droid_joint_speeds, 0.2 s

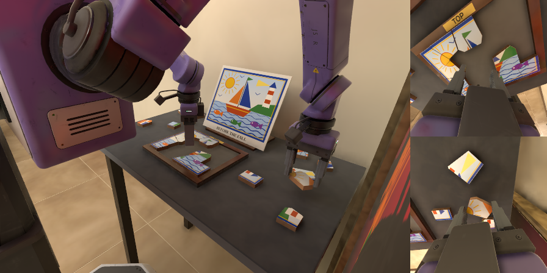R joints 148 25 -16 115 -16 -34 0, 414 -408 863, 0 0 -100, 5 -100 0, 58. L joints 113 2 58 104 -54 -66 65, 371 -55 857, 0 0 -100, -68 -73 0, 57. Torso joints 730. Base. Camera -75 -531 1179, 66 60 -44, 68 -73 2

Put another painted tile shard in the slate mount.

[-0.04, -0.17, 0.10, 0.10, 0.09, 0.10, 0.20, 0.44, -0.19, 0.55, 0.08, 0.19, -0.23, -0.26, -1.56, 0.40, 0.000, 0.000, 0.000, 0.00]
